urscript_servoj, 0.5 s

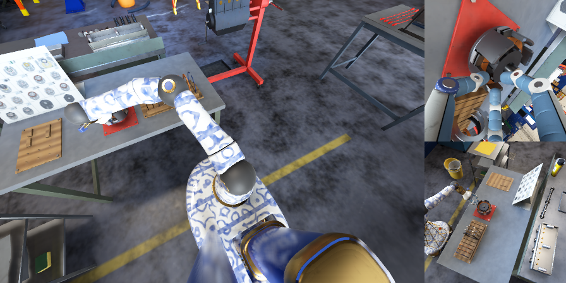R joints -7 67 72 78 72 -73 -87, 638 379 133, 69 1 -73, 72 -7 69, 20, tips 0 -18 147, 15 9 147, -16 9 146. Torso joints 533. Base. Camera -3 122 688, 42 -21 -88, -45 -89 0
servoj([-0.1153, 1.1683, 1.2526, 1.3637, 1.2615, -1.2779, -1.5128])
rq_move(220)
set_thumb([0.000, -0.018, 0.147])
set_index([0.015, 0.009, 0.147])
set_middle([-0.016, 0.009, 0.146])
set_torso([0.533])
set_base([0.000, 0.000, 0.0000])

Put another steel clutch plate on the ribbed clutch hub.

servoj([0.0941, 1.1507, 1.3839, 1.4672, 1.3740, -1.3260, -1.1284])
rq_move(219)
set_index([0.015, 0.009, 0.146])
